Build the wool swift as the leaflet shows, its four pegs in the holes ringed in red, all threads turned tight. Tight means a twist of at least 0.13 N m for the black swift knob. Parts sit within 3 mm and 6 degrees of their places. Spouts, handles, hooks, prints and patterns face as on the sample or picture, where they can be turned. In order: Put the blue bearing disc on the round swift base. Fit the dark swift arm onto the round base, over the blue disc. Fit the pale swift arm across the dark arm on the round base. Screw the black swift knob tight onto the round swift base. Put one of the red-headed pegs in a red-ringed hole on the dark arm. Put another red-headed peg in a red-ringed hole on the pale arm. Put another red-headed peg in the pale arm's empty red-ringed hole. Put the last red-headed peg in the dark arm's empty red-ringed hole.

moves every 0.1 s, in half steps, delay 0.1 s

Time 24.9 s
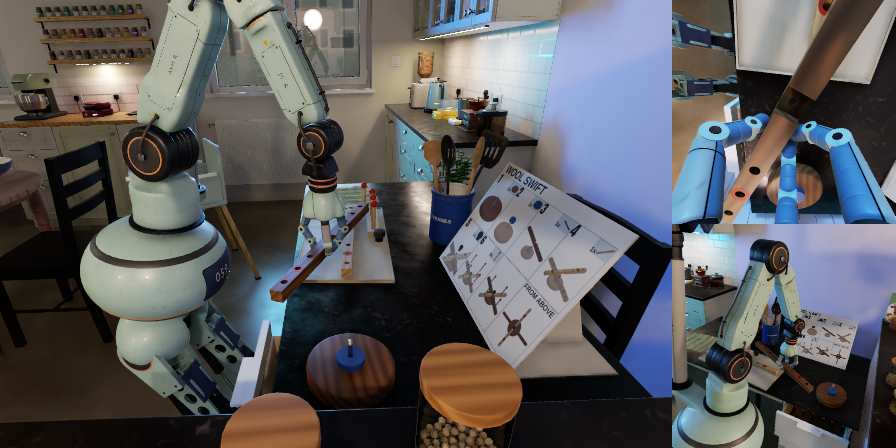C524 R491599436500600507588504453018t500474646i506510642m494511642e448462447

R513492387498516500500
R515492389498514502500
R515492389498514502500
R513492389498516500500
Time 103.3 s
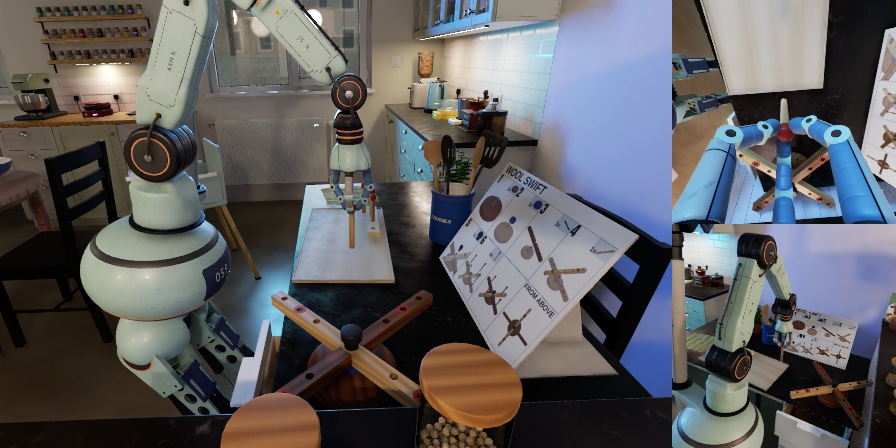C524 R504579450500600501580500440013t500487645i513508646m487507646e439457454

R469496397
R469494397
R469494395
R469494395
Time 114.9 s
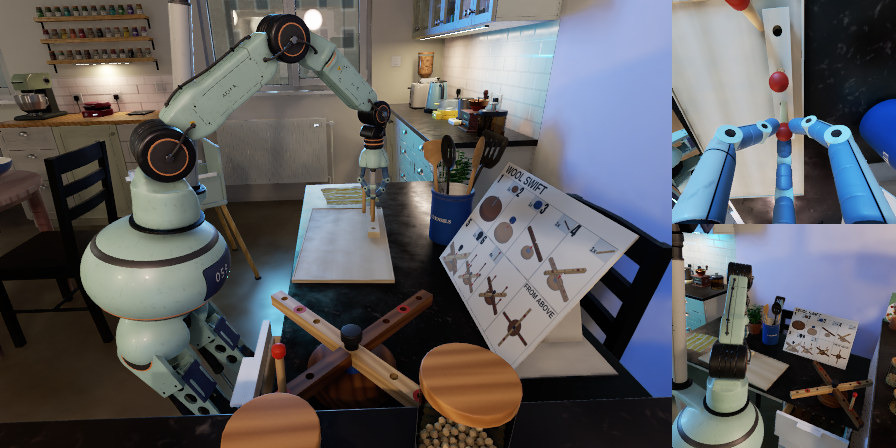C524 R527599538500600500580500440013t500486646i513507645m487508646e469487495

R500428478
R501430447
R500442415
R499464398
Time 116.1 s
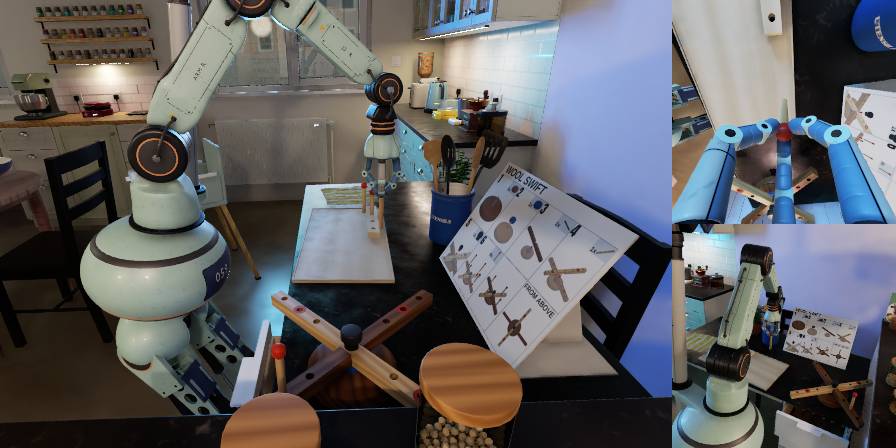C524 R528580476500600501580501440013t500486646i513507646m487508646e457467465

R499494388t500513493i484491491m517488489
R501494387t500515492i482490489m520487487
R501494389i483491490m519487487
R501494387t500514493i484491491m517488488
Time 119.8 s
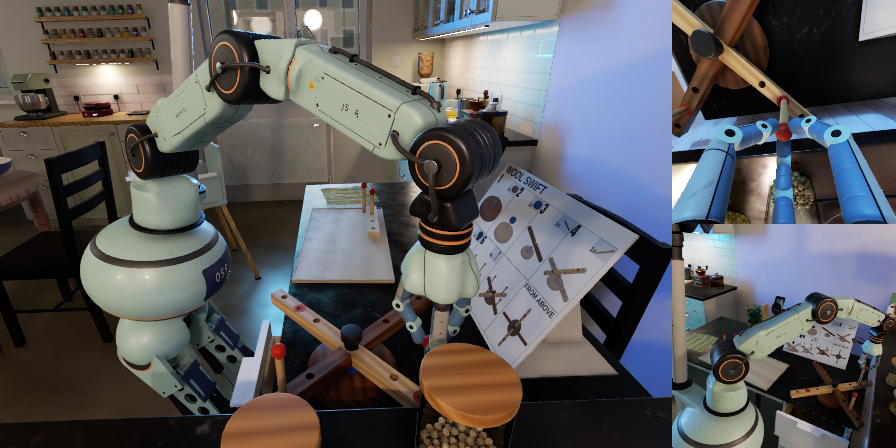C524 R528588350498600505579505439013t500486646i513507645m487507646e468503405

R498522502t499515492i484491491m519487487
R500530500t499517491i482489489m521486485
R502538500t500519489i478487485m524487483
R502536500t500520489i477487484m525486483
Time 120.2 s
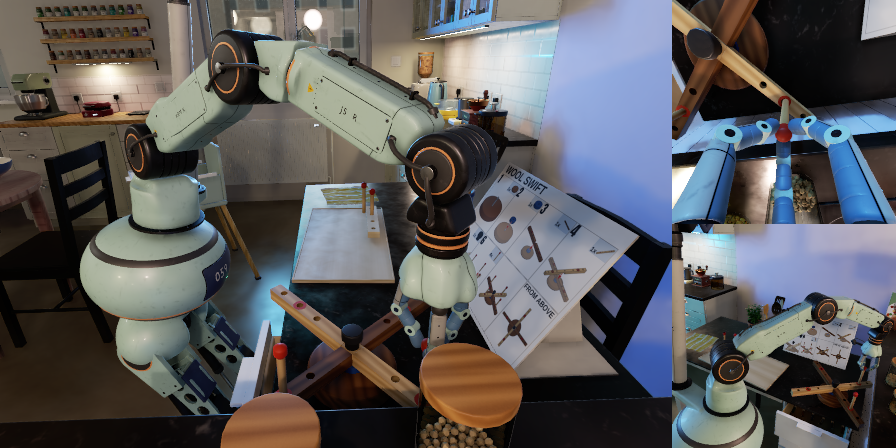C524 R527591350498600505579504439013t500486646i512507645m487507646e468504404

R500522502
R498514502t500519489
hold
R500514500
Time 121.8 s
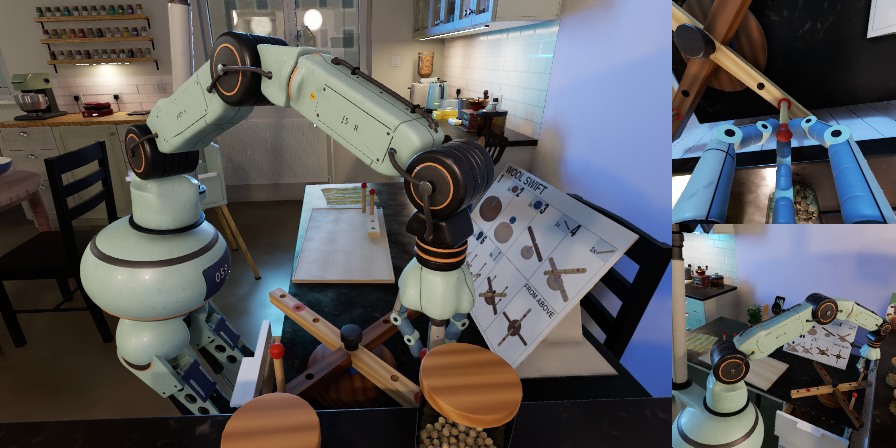C524 R527593350499600502580502439013t500486645i512507645m486507646e468501406

Rt500499500i501500500m499501500
Rt500497500i503501500m498502500
Rt500496499i504502499m497502499
Rt500493500i506504500m495503500
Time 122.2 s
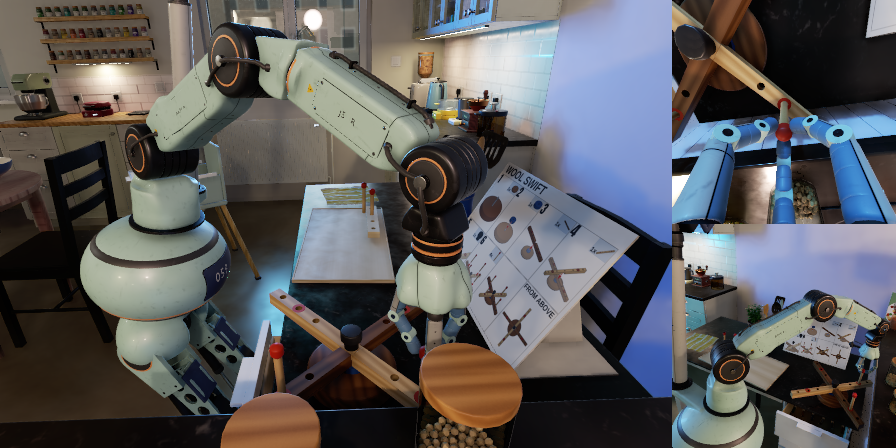C524 R527593351499600501580501439021t500482646i516509645m484509646e468500406

Ri505503501
Rt500496501
R500496500i502501501
R500484500
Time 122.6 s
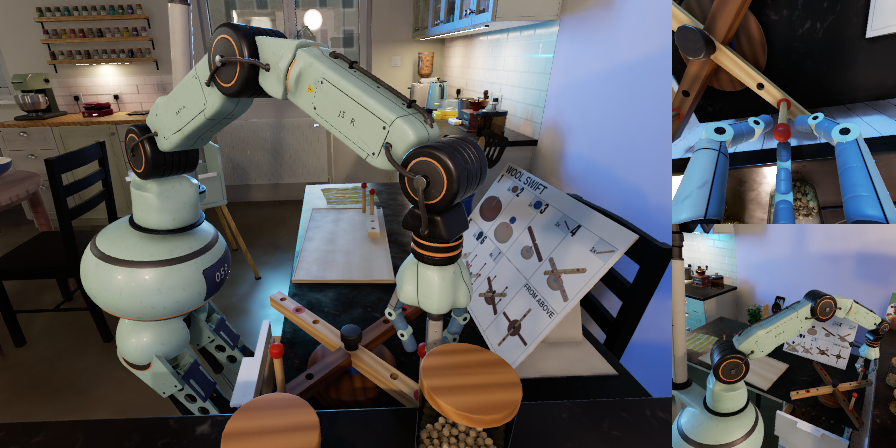C524 R527592351499600501580501439030t500477646i520511646m480511646e468500406

R500470502
R499458516
R500452536
R500460569
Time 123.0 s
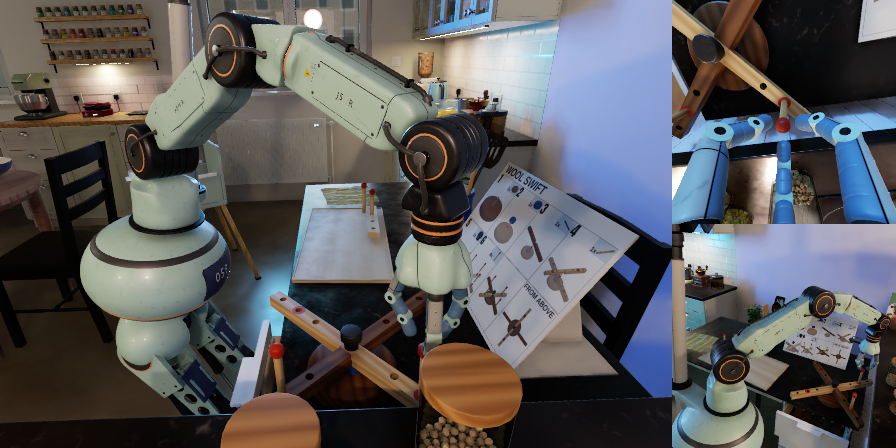C524 R527584355499600501580501439031t500476647i520512646m480512646e466494410

R500476595
R502490610
R501498612500500500500
R501500614
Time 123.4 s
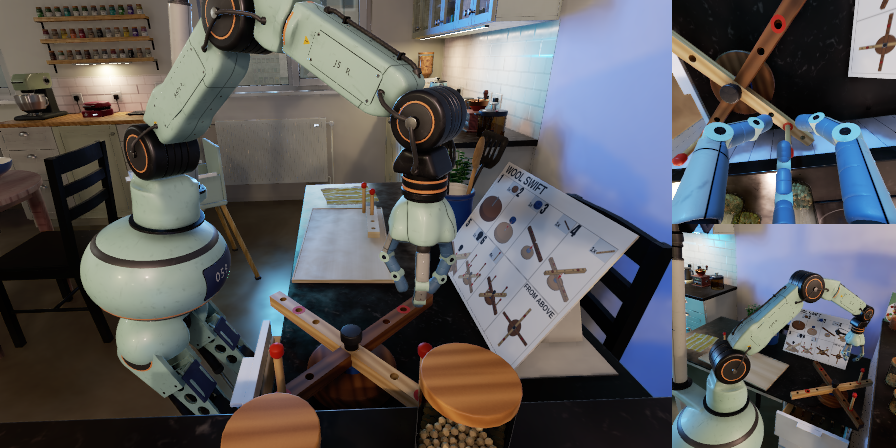C524 R527581377500600500580501439031t500476647i520512646m480512646e463481423

R499502611
R499502613
R501502612
R501502614
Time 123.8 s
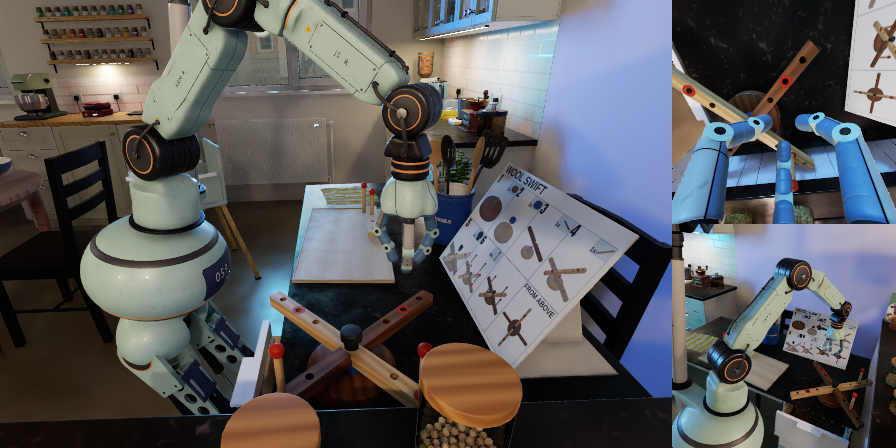C524 R527581401500600500580500439031t500476647i520512646m480512646e461473435

R501504614
R501504612
R502504610
R501502612
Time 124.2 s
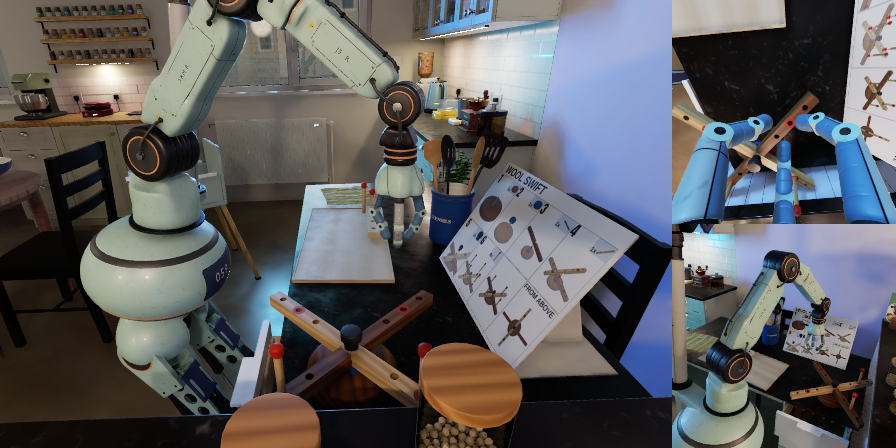C524 R527582425500600500580500440031t500476647i520512646m480512646e459469445

R501502614
R499502613
R499502613
R501504612
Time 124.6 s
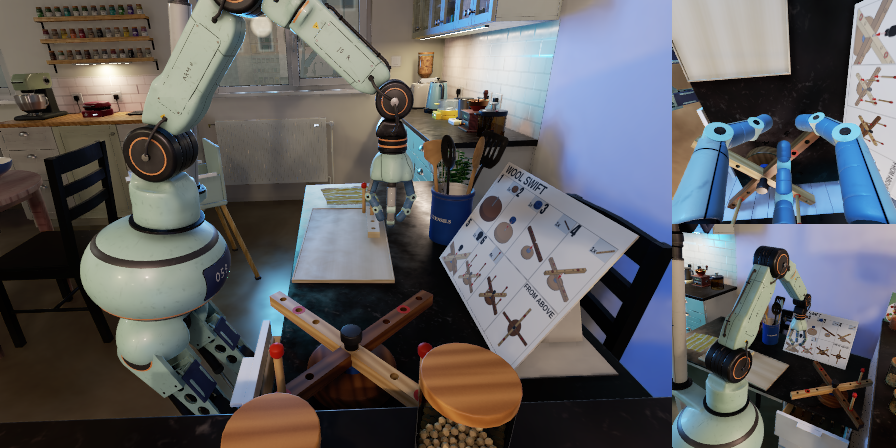C524 R527582450500600500580500440031t500476647i520512646m480512646e458467454

R501504614
R501504612
R501502612
R501502614
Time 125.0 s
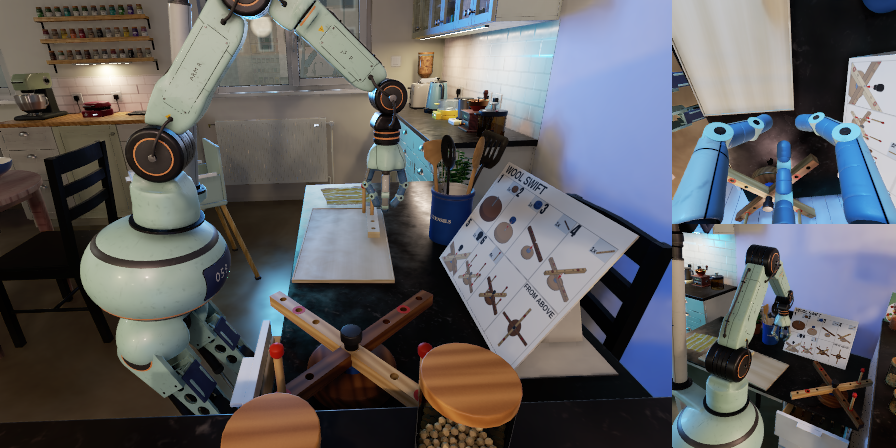C524 R528583477500600500580500439031t500476647i520512646m480512646e459468463

R501502614
R499504611
R501504612
R501502614
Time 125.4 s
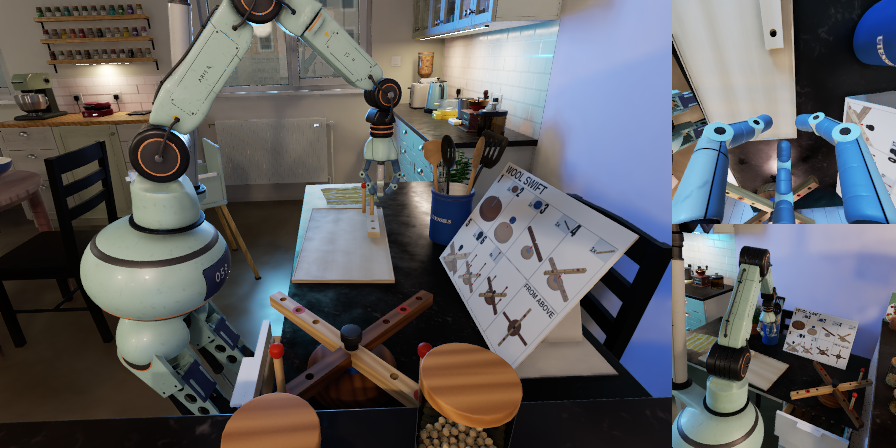C524 R528584499500600500580500439031t500476647i520512646m480512646e461471474

R501502614
R499502611
R499504613
R501506614
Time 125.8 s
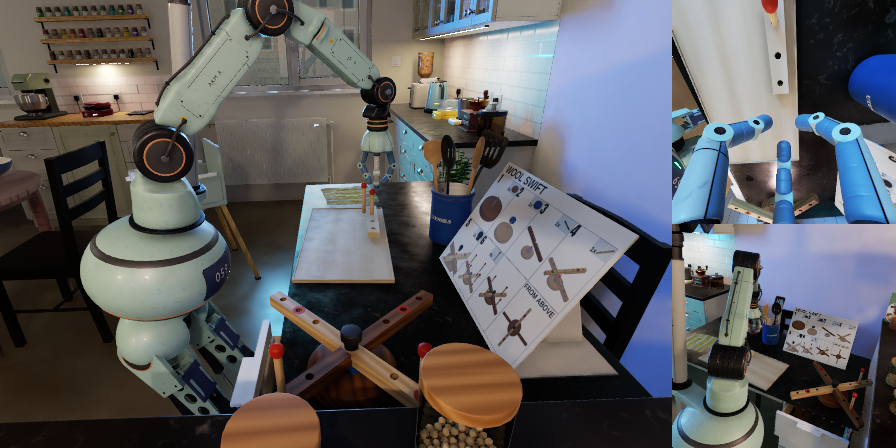C524 R528585526500600500580500440031t500476647i520512646m480512646e464477485

R501508612
R500514606
R500522597
R501532575
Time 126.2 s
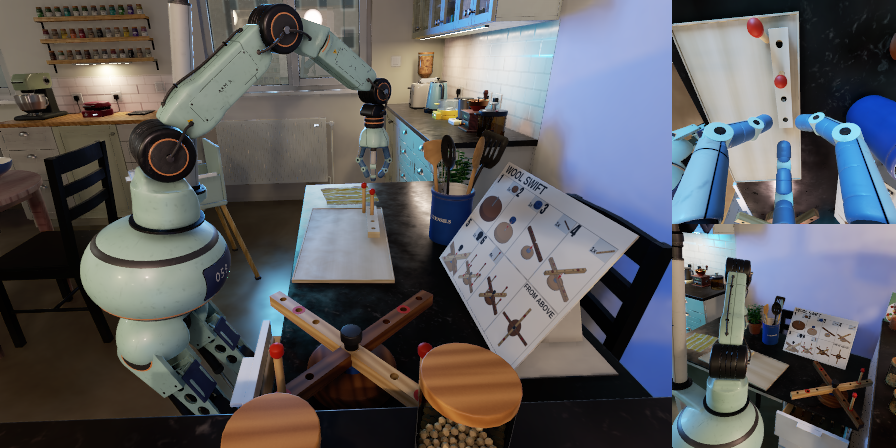C524 R528587546500600500580500439031t500476647i520512646m480512646e467486498

R502538547
R500536522
R499526508
R500514500
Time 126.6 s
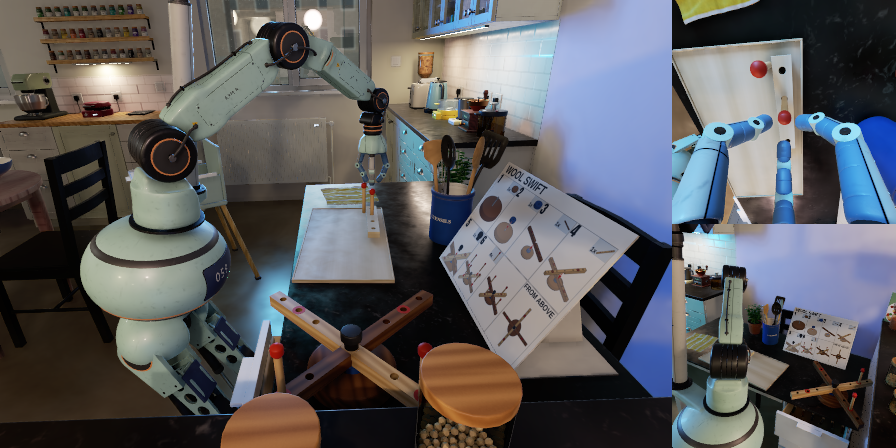C524 R528595553500600500580500440031t500476647i520512646m480512646e469492503

hold
hold
hold
hold
R500510500
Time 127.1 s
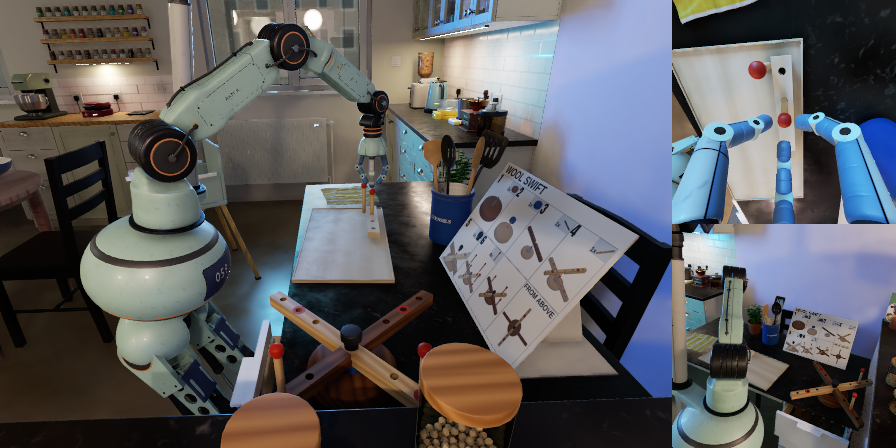C524 R528595553500600500580500440031t500476647i520512646m480512646e469492503

R500518500498500500500
R502526498
R502528498
R500524498
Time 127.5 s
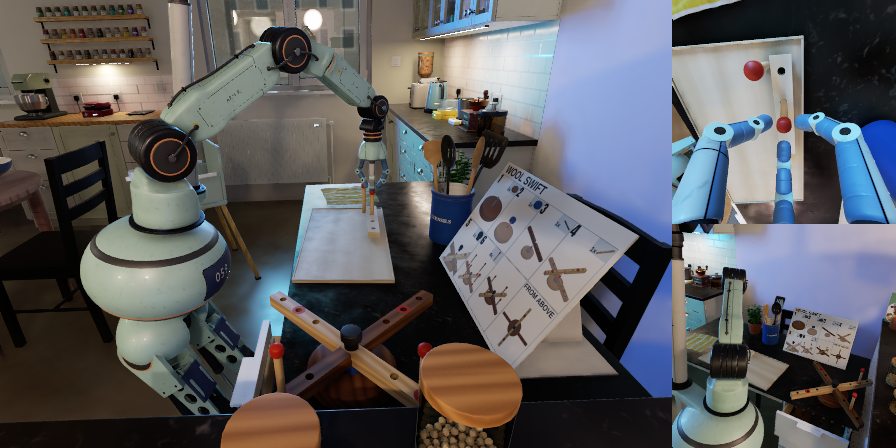C524 R528600552500600499580500440031t500476647i520512646m480512646e470495504

R500516498t500506500i495497500m505497500
R500508500t500512500i490494500m510494500
Rt500511500i490494500m510494500
Rt500505498i493496497m508496497
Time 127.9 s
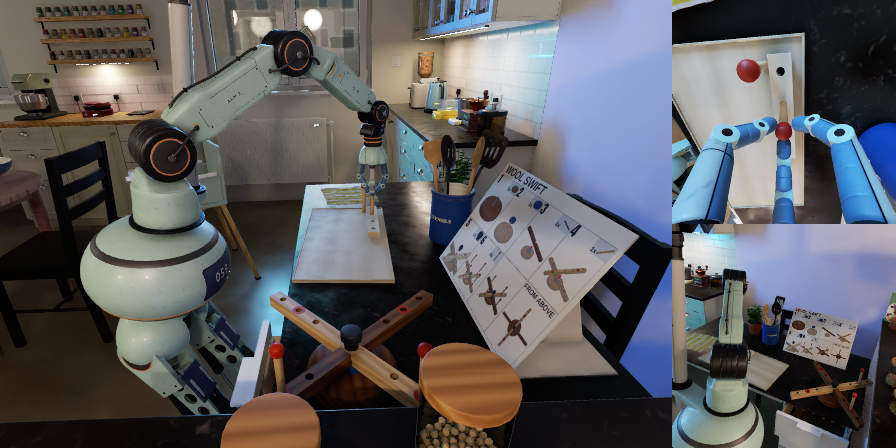C524 R528602552500600499580500440016t500485647i514508647m486508648e470496504

Rt500512493i484491490m516491489
Rt500519488i476486482m525486481
Rt500520488i476486482m525486482
Rt500519489
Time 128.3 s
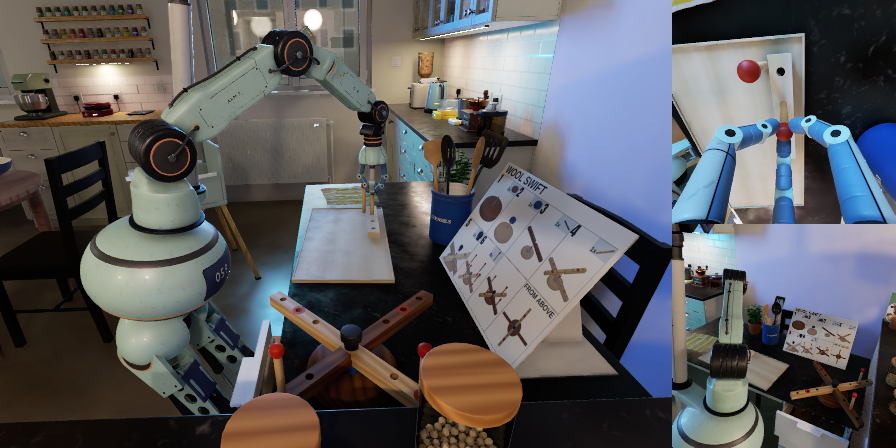C524 R528602552500600499580500440013t500486646i513507646m487507646e470496504

Ri476487483
R500498500
R500486500
R500468498
R497446493
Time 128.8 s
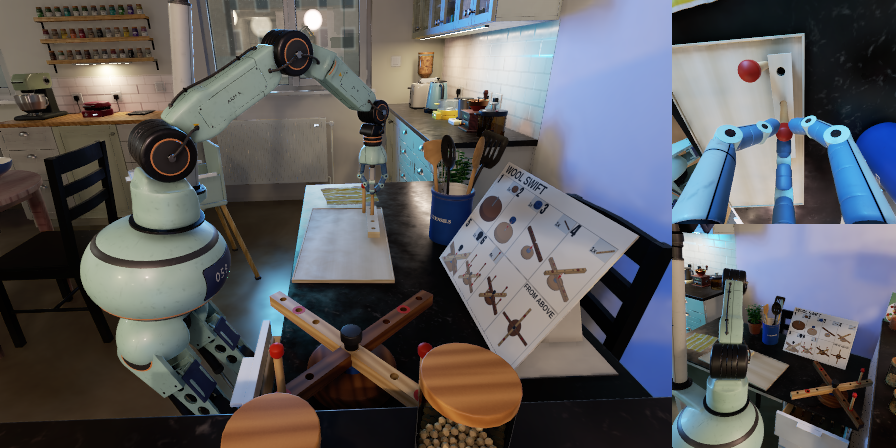C524 R528600552500600499580500440013t500486646i513507646m487507646e470494503

R493430483
R483430455
R476440427
R469458407
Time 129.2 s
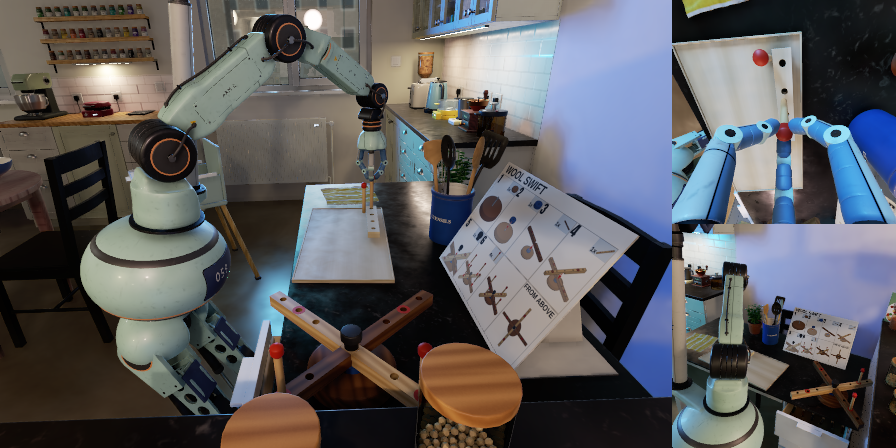C524 R526586545500600500580499440013t500486646i513507646m487507646e464482495

R466476401
R465486397
R465492397
R465494397
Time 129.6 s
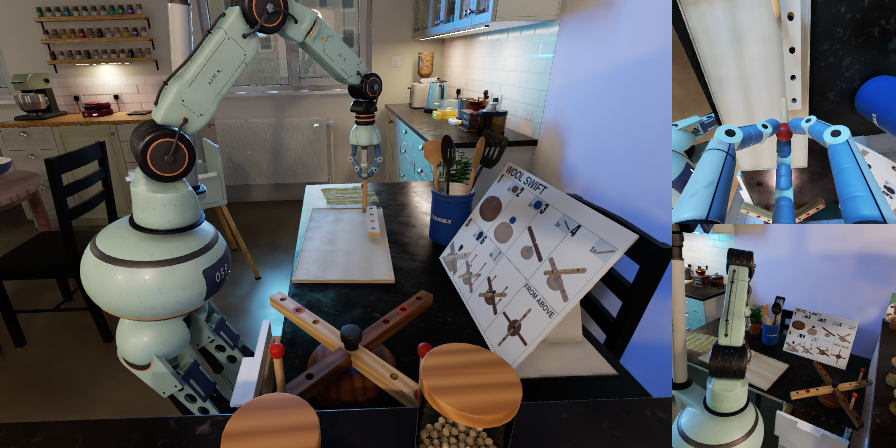C524 R519581524500600500580500440013t500486646i513507646m487507646e456470482

R465494397
R465494397
R465492399
R466492401
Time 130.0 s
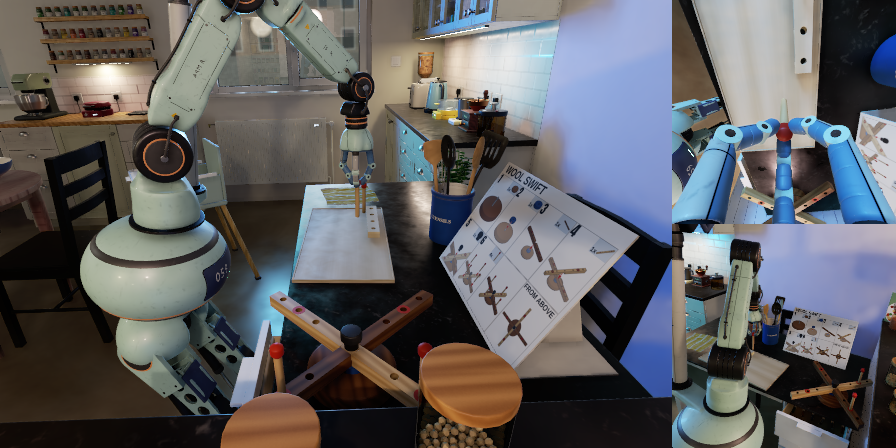C524 R511580502500600500580500440013t500486646i513507646m487507646e448462471

R465494399
R465494395
R465492397
R467492399
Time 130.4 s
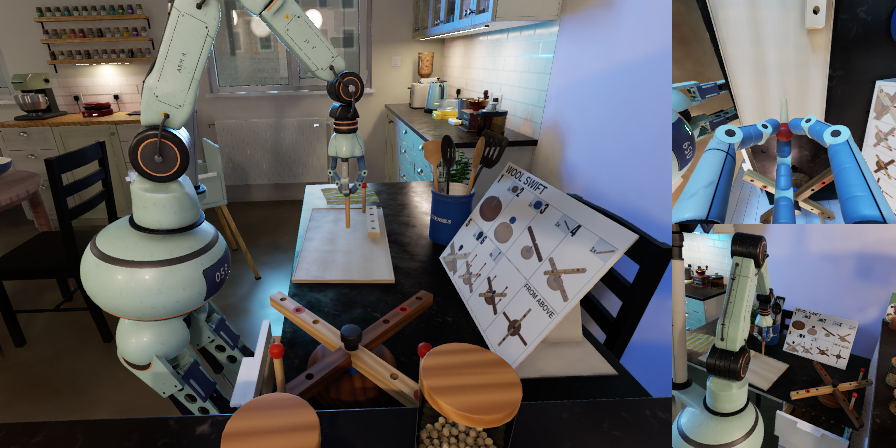C524 R503578479500600500580500440013t500486646i513507646m487507646e439457462

R465494399
R465494397
R465494397
R467492397
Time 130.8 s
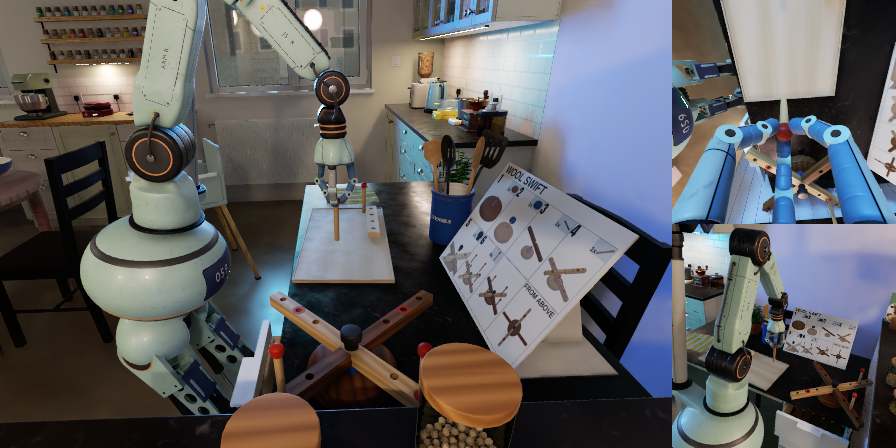C524 R495577457500600501580500440013t500486646i513507646m487507646e431454456

R467492397
R467494397
R465494395
R467494397m524485482
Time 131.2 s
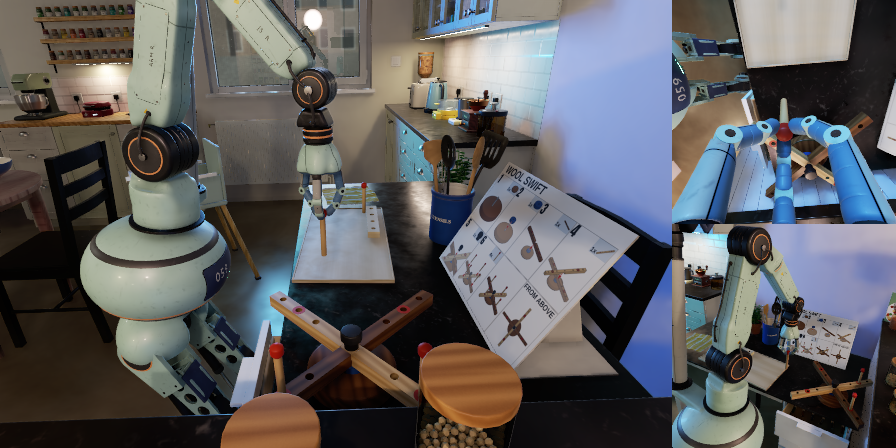C524 R488576435500600501580500440013t500486646i513507646m487507646e427453453

R467498399
R468506401
R471514410
R479526432
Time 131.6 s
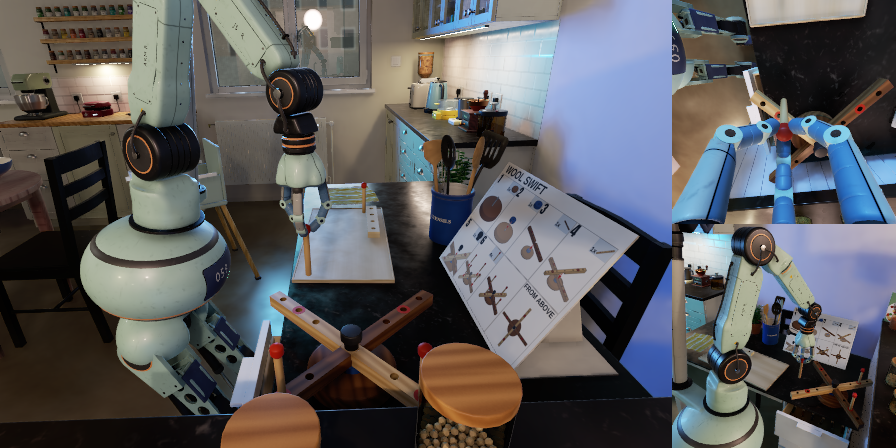C524 R480576414500600501580500439013t500486646i513507646m487507646e428454449

R487534455
R495534479
R499526494498502500500
R500514500
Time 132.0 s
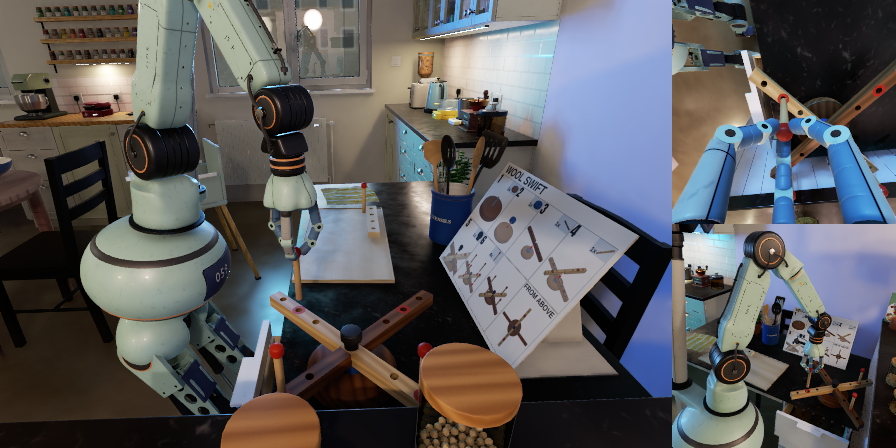C524 R478582406500600501580501439013t500486646i513507646m487507646e433456444

R500504500498500500500
hold
R502500500
hold
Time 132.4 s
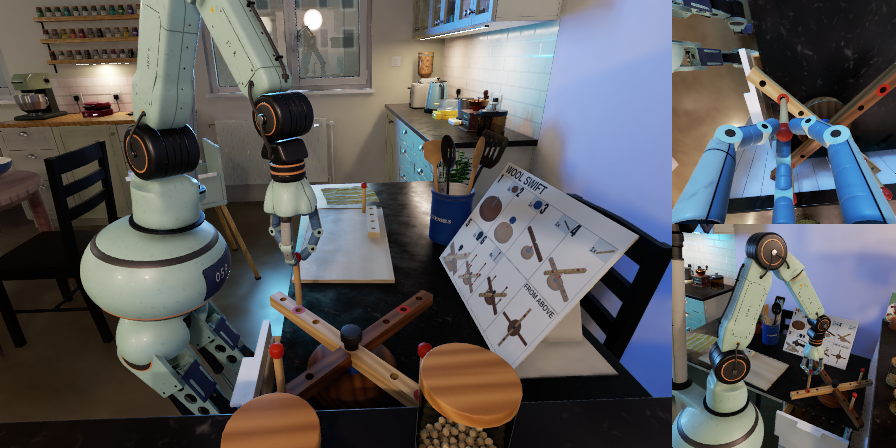C524 R478584406500600500579500439013t500486646i513507646m487507646e433456444

hold
hold
R496506501498500498500
R491512503497500495500
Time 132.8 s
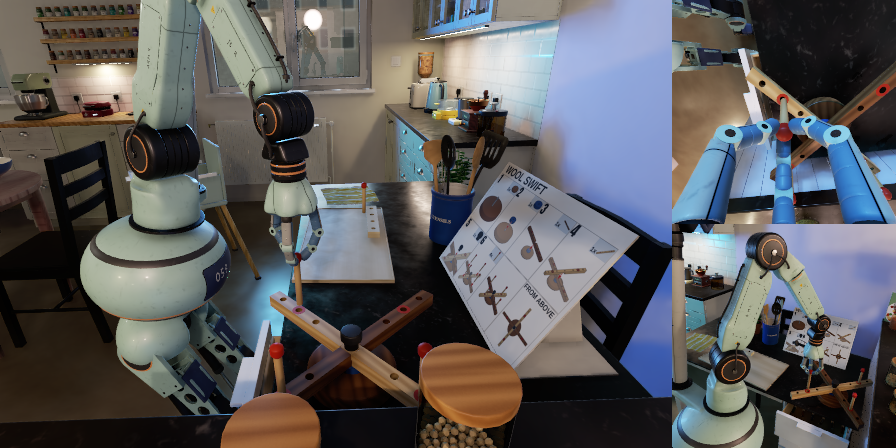C524 R478584406501600499579499439013t500486646i513507646m487507646e433456444

R492514501497500495500
R496514499
R498514500498500498500
R500516500
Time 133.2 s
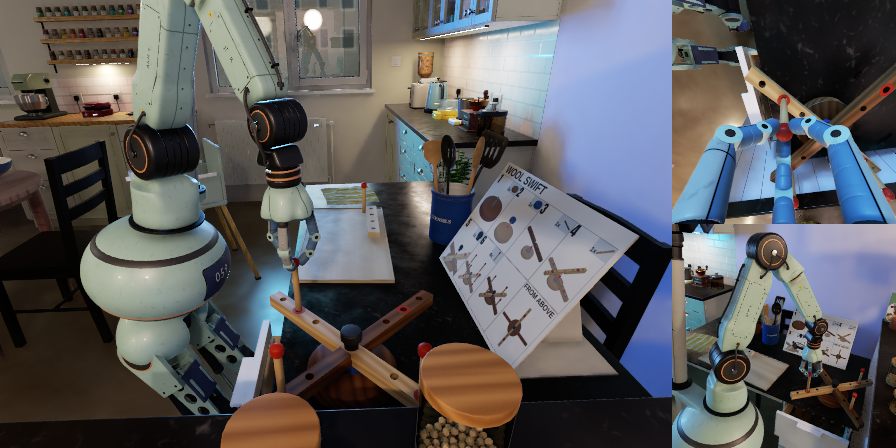C524 R477587406503600497579496439013t500486646i513507646m487507646e434456443

R500518500
R500520500
R500524500
R502524498
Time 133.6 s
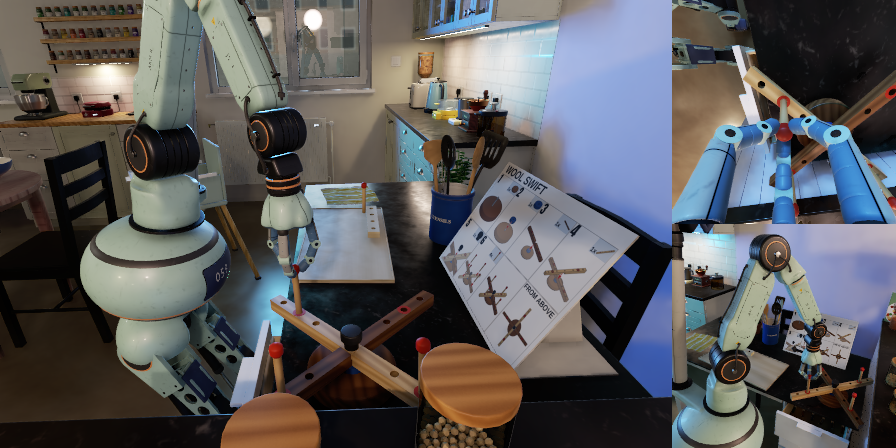C524 R477591406504600497579495439013t500486646i513507646m487507646e437458441

R502522498
R500520500
R500514500
Rm525486483
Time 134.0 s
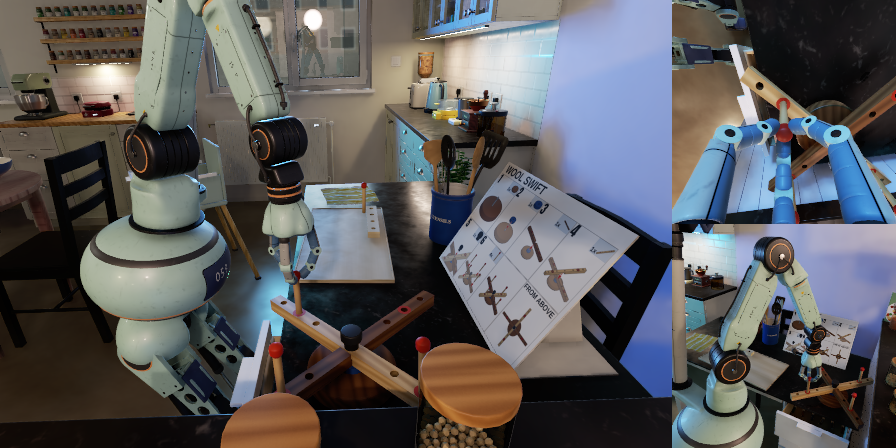C524 R477594406504600497579495439013t500486645i512507645m487507645e438459440

hold
hold
R500506500
R500500500502500502500
R503496496503500505500
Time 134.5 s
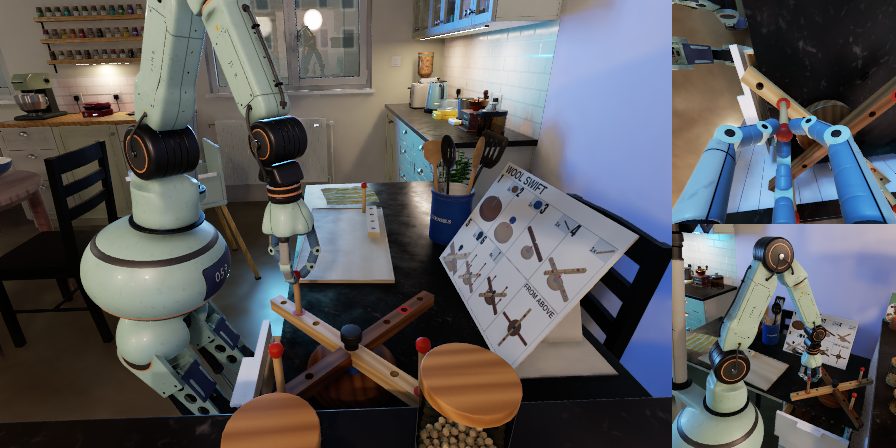C524 R477593406503600497579496439013t500486645i512507645m487507646e438458440

R505492495503500505500t500514492i482489488m519489488
Rt500505498i493496497m507496497
Rt500499500i501500500m499500500
Rt500497500i502502500m498502500
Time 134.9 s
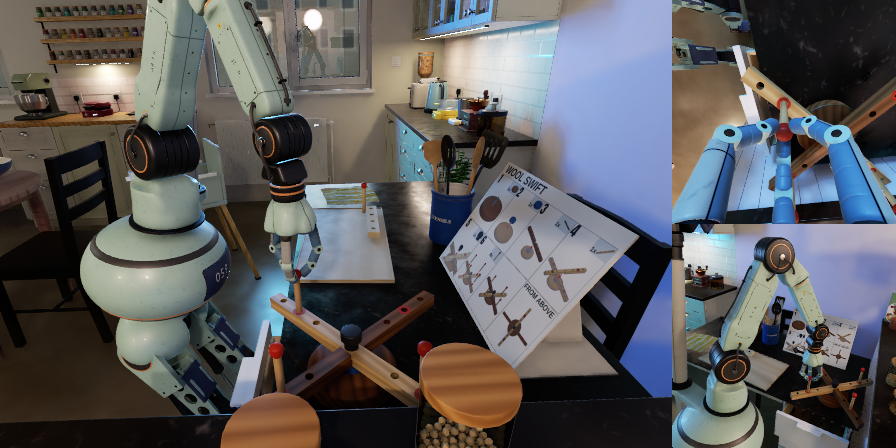C524 R477592405501600499579498439015t500485646i514508646m486508646e438459440

Rt500496500i504502500m496502500
Rt500493500i506504500m494504500
hold
Rm497502500
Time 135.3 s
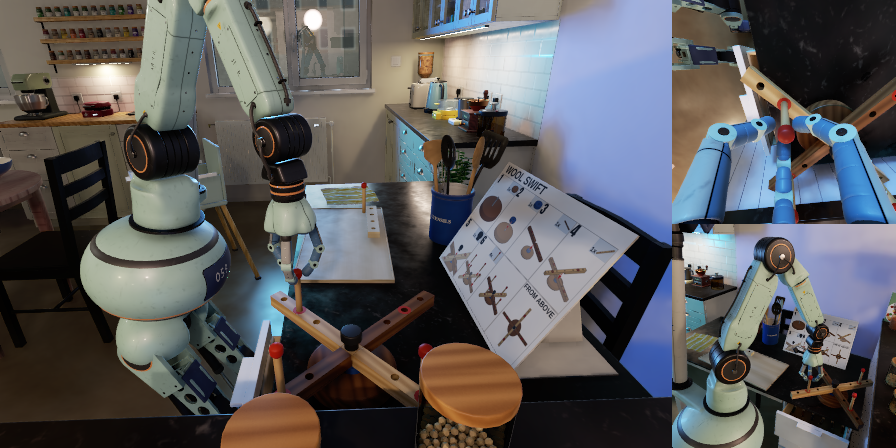C524 R477592405501600499580498439028t500478646i519511646m480511646e438459440

R500498500
R500486500t500499501i501500501
R502470502
R504458515
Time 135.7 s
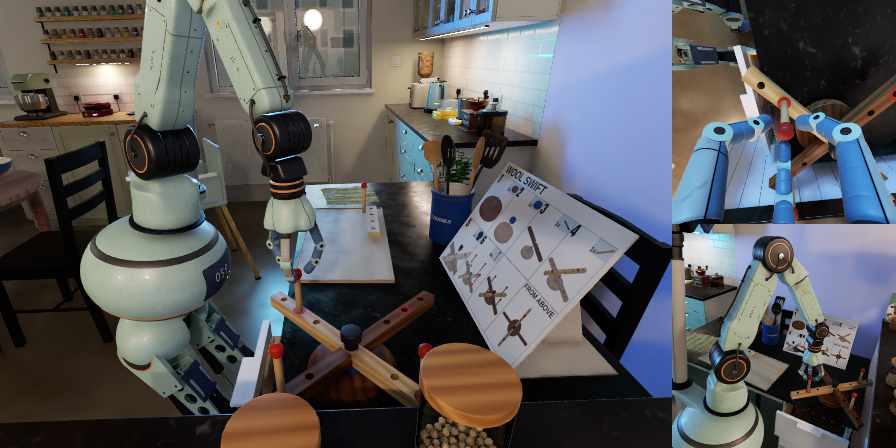C524 R477589405501600499580498439032t500476647i521512647m479512646e436457441

R509452532
R516462562502500500500
R524476587
R528490600
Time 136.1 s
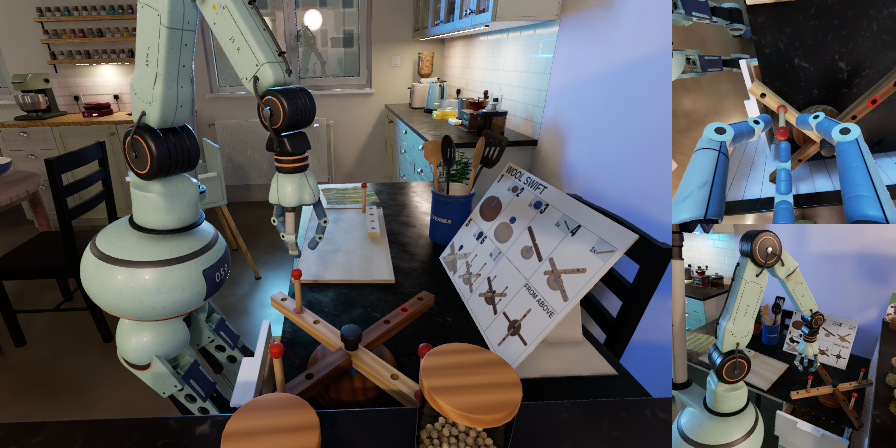C524 R481581417501600499580498439032t500476647i521512647m479512646e430454449

R529496606
R530502609
R530504609
R529504606
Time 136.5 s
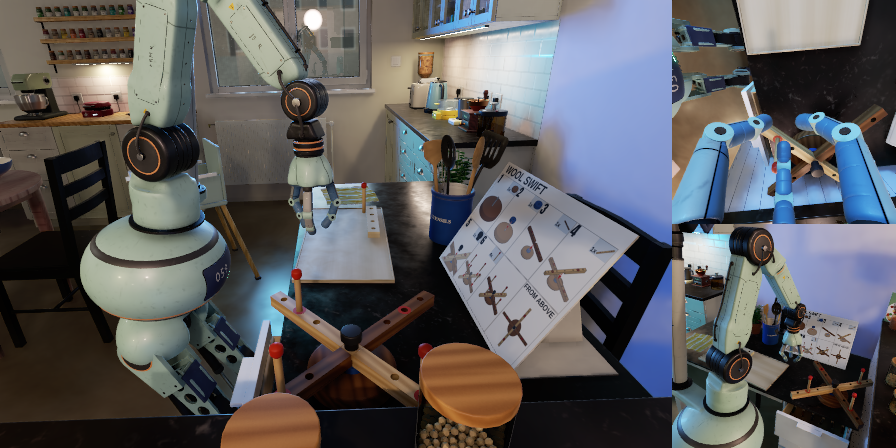C524 R487581440501600498580498439032t500476647i521512647m479512646e429453454

R529504606
R529506606
R530506607
R530506609
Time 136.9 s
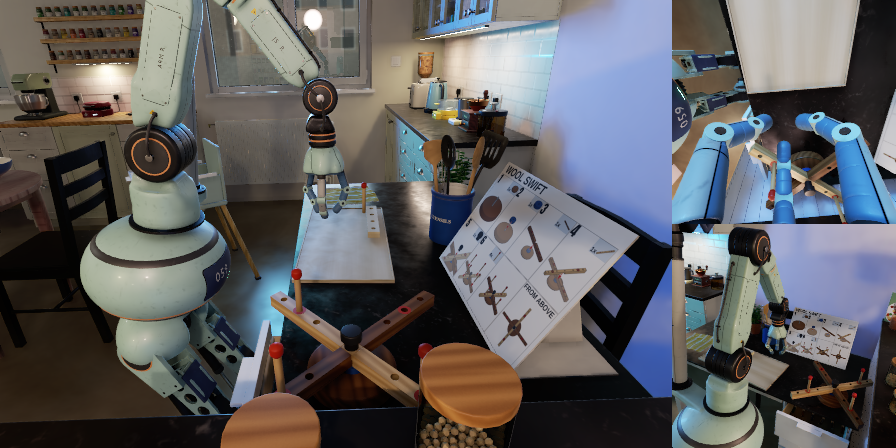C524 R493582463501600498580498439032t500476647i521512647m479512646e434455459

R529504606504500501500
R529504606
R530504609
R530504607
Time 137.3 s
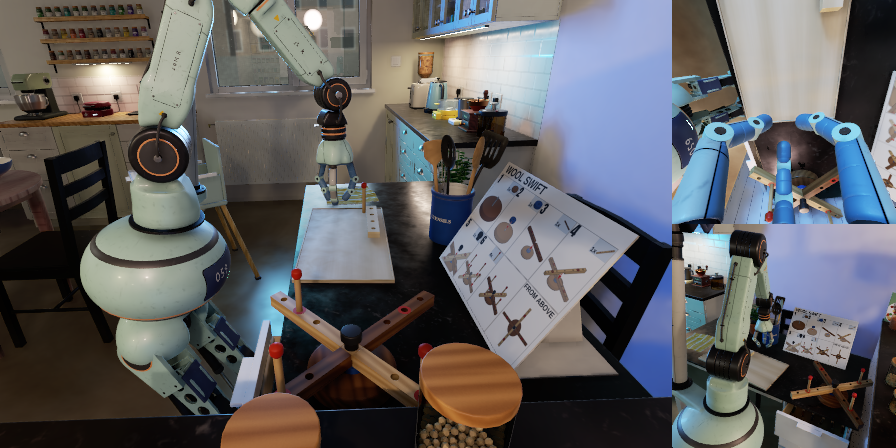C524 R499582486501600499580499439032t500476647i521512647m479512646e441458465

R530506609
R529506606
R529504604
R529504606502500500500
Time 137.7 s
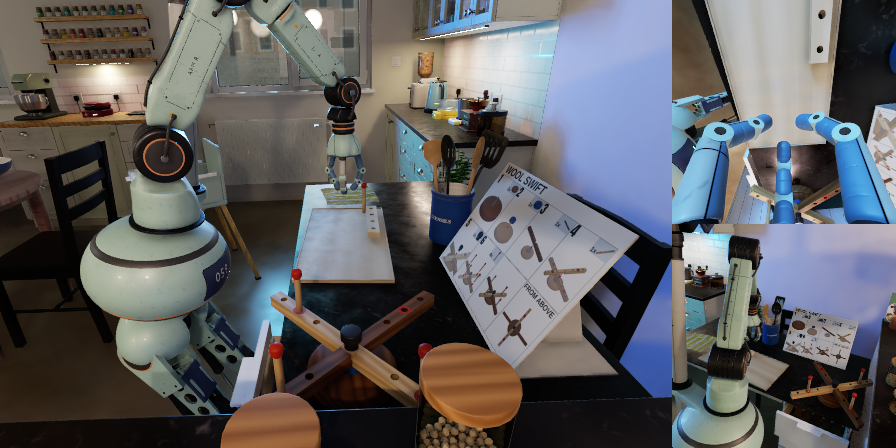C524 R506583509501600499580499439032t500476647i521512647m479512646e449463475

R529504606
R529504604
R530504607
R529504604
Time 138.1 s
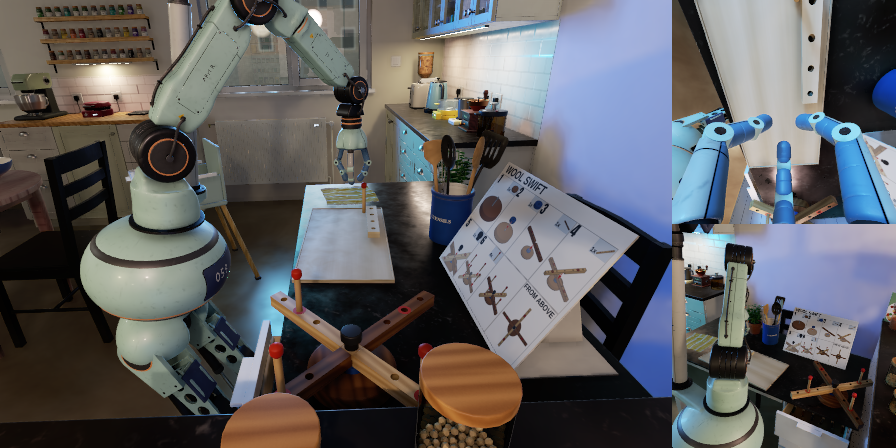C524 R512584532500600499580499439032t500476647i521512647m479512646e456471488

R529504604
R529506604
R529508604
R528516598
